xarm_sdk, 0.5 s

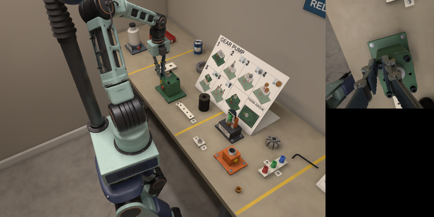R 296 390 983, -1 0 -100, 99 12 -1, 12. Base. Camera -48 -648 1805, 22 67 -71, 93 -37 -6
arm.set_servo_cartesian([295.5, 390.2, 982.5, -179.7, 0.0, 97.1])
arm.set_gripper_position(73)
base.move(0.0, 0.0, 0.0)

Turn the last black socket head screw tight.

arm.set_servo_cartesian([296.4, 390.5, 982.5, -180.1, -0.1, 97.2])
arm.set_gripper_position(165)
base.move(-0.2, 0.1, 0.0)
